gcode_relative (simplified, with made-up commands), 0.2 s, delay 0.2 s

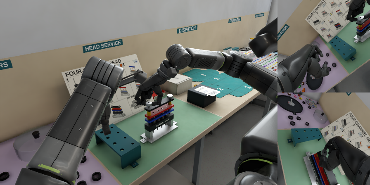R 508 21 1005, -1 2 -100, 77 64 0, 10, tips 17 29 107, 18 64 108, 7 45 63, -10 43 56, -22 42 51. L 443 269 1053, 0 0 -100, -99 17 0, 16, tips 17 -25 106, 17 -69 107, 6 -43 74, -10 -41 66, -22 -39 60. Base. Camera 3 489 1390, 70 -58 -43, -65 -76 -4

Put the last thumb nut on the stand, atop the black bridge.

T1 G91 G1 X-1.0 Y-0.6 Z-0.6 A-0.1 B0.5 C-17.7 S0.0
T2 G91 G1 X0.0 Y0.0 Z0.0 A0.0 B0.0 C0.0 S16.2
